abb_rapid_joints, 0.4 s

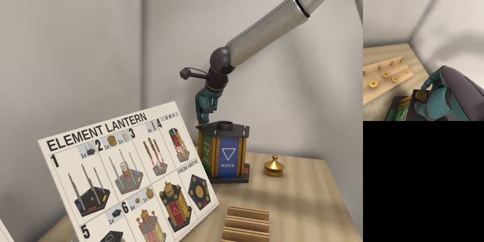R joints 24 36 9 92 -56 38 87, 586 -236 964, 0 0 -100, 45 -89 0, 16, tips 15 25 124, 15 68 125, 7 44 74, -10 41 65, -22 39 59. Torso joints 684. Base. Camera 432 821 1255, 20 -94 -26, -98 -21 3
MoveAbsJ [23.8,35.7,9.3,92.2,-56.3,38.2,87.3], vmax, fine, tool0;
g_MoveTo 15.7;
Set_thumb [15.0,25.3,124.3];
Set_index [14.7,68.3,125.3];
Set_middle [6.7,43.7,74.0];
Set_ring [-10.1,41.3,65.0];
Set_little [-21.6,38.9,59.4];
Set_torso [684.2];
Set_base [0.0,0.0,0.0];

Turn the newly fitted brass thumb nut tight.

MoveAbsJ [23.7,35.7,9.2,92.1,-56.3,38.3,87.4], vmax, fine, tool0;
g_MoveTo 8.4;
Set_thumb [15.0,30.3,124.3];
Set_index [14.7,63.3,125.3];
Set_middle [6.6,43.8,74.3];
Set_ring [-10.1,40.5,65.7];
Set_little [-20.8,39.0,60.1];
